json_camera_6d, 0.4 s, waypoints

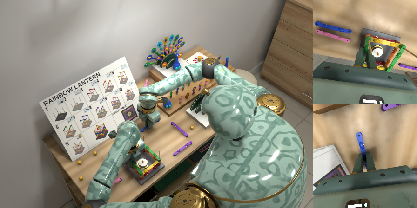R -36 99 1433, 0 65 76, 66 57 -49, 11. L -99 240 1239, 0 66 76, 74 -50 44, 11. Base. Camera 1166, 0 -65 -76
{"right": {"position": [-0.036, 0.099, 1.433], "rotation": [0.752, -0.497, 0.432, 0.659, 0.571, -0.490], "gripper": 0.011}, "left": {"position": [-0.099, 0.240, 1.239], "rotation": [-0.667, -0.564, 0.486, 0.745, -0.503, 0.439], "gripper": 0.011}, "base": [0.000, 0.000, 0.000]}

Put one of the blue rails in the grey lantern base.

{"right": {"position": [-0.035, 0.100, 1.434], "rotation": [0.752, -0.496, 0.434, 0.659, 0.569, -0.492], "gripper": 0.000}, "left": {"position": [-0.099, 0.240, 1.239], "rotation": [-0.668, -0.564, 0.486, 0.744, -0.503, 0.439], "gripper": 0.022}, "base": [0.000, 0.000, 0.000]}
